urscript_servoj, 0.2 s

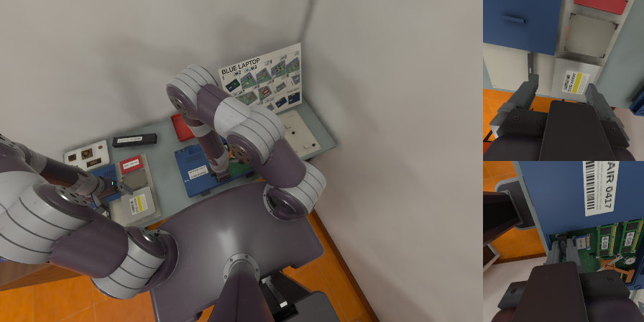R joints -29 51 22 119 0 -12 -61, 291 -59 52, 0 0 -100, 100 0 0, 15. L joints 30 39 30 100 1 12 -31, 361 363 101, 0 -1 -100, 0 -100 1, 94. Torso joints 815. Base. Camera -4 -21 863, 37 -16 -91, -40 -92 0
servoj([-0.5103, 0.8930, 0.3787, 2.0822, 0.0023, -0.2177, -1.0644]) # right
rq_move(215) # right
servoj([0.5264, 0.6759, 0.5215, 1.7438, 0.0225, 0.2048, -0.5483]) # left
rq_move(0) # left
set_torso([0.815])
set_base([0.000, 0.000, 0.0000])

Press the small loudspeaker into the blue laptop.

servoj([-0.5113, 0.9305, 0.3868, 2.0518, 0.0066, -0.2316, -1.0683]) # right
rq_move(233) # right
servoj([0.5246, 0.6781, 0.5183, 1.7395, 0.0193, 0.2116, -0.5434]) # left
set_torso([0.814])
set_base([0.000, 0.000, 0.0002])
